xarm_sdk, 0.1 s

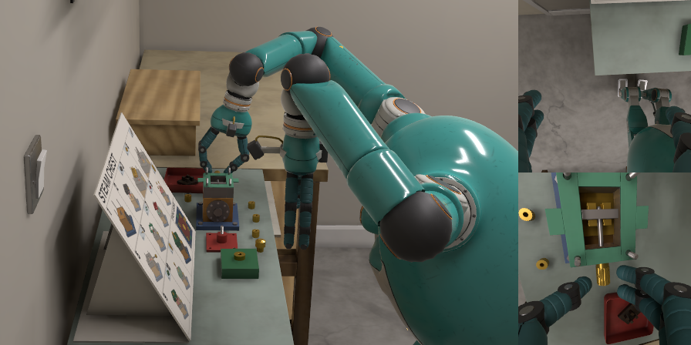R 482 -219 94, 23 2 -97, 97 10 23, 26, tips 0 -22 145, 12 21 146, -12 21 147. L 316 310 220, 0 -1 -100, 0 -100 1, 126, tips 0 75 145, 12 -74 147, -12 -74 147. Camera 350 1574 792, 2 -93 -36, -100 -4 4
right.set_servo_cartesian([482.3, -218.8, 94.2, 166.7, 0.1, 96.1])
right.set_gripper_position(175)
right.move_thumb(0.0, -22.3, 145.4)
right.move_index(11.5, 20.6, 146.3)
right.move_middle(-11.5, 20.9, 146.7)
left.set_servo_cartesian([315.9, 309.7, 219.8, 179.6, 0.0, 0.1])
left.set_gripper_position(850)
left.move_thumb(0.0, 75.1, 145.4)
left.move_index(11.5, -74.0, 146.6)
left.move_middle(-11.5, -74.0, 146.6)

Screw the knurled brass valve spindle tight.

right.set_servo_cartesian([480.4, -217.1, 88.9, 157.8, -0.1, 96.1])
right.set_gripper_position(173)
right.move_thumb(0.0, -22.0, 145.8)
right.move_index(11.5, 19.9, 146.6)
right.move_middle(-11.5, 21.5, 146.7)
left.set_servo_cartesian([315.9, 309.5, 219.9, 179.6, -0.1, 0.0])
